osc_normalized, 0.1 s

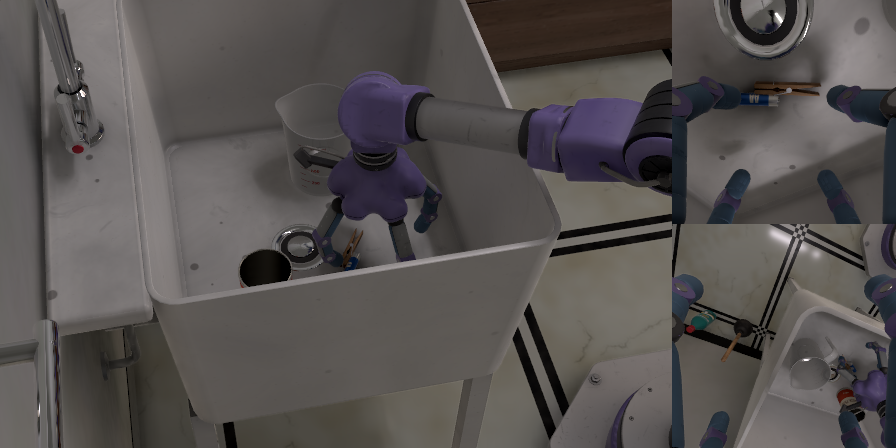R 709 -204 393, 0 0 -100, -20 98 0, 195, tips 0 -110 179, 109 0 179, 0 109 179, -109 0 179. L 605 130 51, -7 0 -100, 73 -68 -5, 118, tips 0 69 179, 69 0 179, 0 -69 179, -69 0 179. Camera 329 986 1233, 23 -57 -79, -92 -38 1

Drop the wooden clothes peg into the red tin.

[0.000, 0.000, 0.000, 0.000, 0.000, 0.000, -1.00, 0.000, 0.000, 0.000, 0.000, 0.000, 0.000, 0.000, 0.000, 0.000, 0.000, 0.000, 0.000, -0.003, -0.005, -0.002, -0.006, 0.005, -0.012, -0.21, 0.000, 0.000, 0.000, 0.000, 0.000, 0.000, 0.000, 0.000, 0.000, 0.000, 0.000, 0.000]
